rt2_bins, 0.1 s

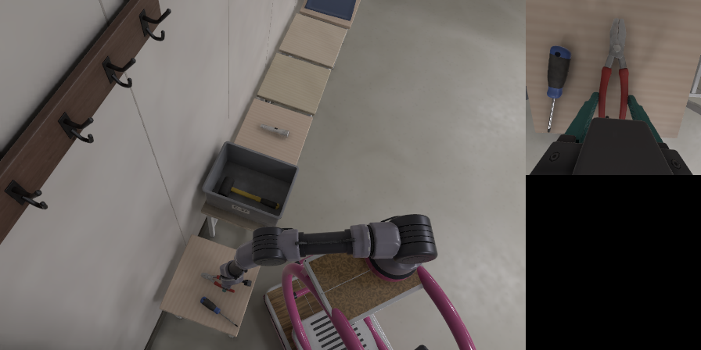R 455 421 492, 6 6 -100, 70 -71 0, 54. Camera 125 545 2287, 38 -25 -89, -42 -91 8

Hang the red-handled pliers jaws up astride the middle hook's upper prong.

0 128 130 147 128 127 128 101
